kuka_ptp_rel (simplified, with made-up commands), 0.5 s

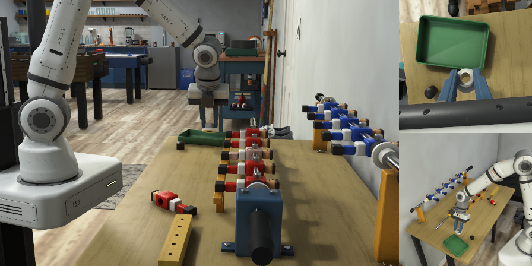R joints -32 12 120 29 44 87, 397 298 73, -9 35 -93, 97 25 0, 24. Torso joints 403. Camera 816 -848 331, -36 91 -23, 93 37 0

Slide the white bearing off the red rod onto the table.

PTP_REL {A1 13.34, A2 2.79, A3 9.61, A4 27.91, A5 6.57, A6 -37.27}
GRIP(1.4)
